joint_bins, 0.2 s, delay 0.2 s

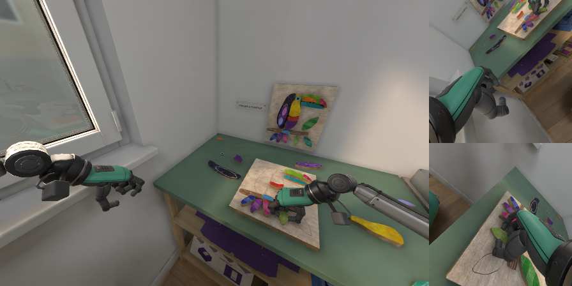R joints 47 63 -46 103 93 -61 -43, 488 -222 815, 0 1 -100, 38 92 1, 13, tips 18 27 107, 17 65 108, 6 44 65, -10 42 58, -22 41 52. L joints 76 91 -64 126 95 -55 -5, 437 270 946, -1 0 -100, -77 64 1, 17, tips 17 -25 106, 17 -69 108, 6 -43 74, -10 -40 66, -21 -39 60. Torso joints 212. Base. Camera 167 3 1288, 88 4 -48, 4 -100 -1

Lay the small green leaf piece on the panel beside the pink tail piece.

128 128 128 128 128 128 128 44 128 127 128 128 130 128 128 128 128 128 128 128 128 128 128 128 128 128 128 128 128 128 45 128 128 128 128 128 128 128 128 128 128 128 128 128 128 128 128 128 128 128
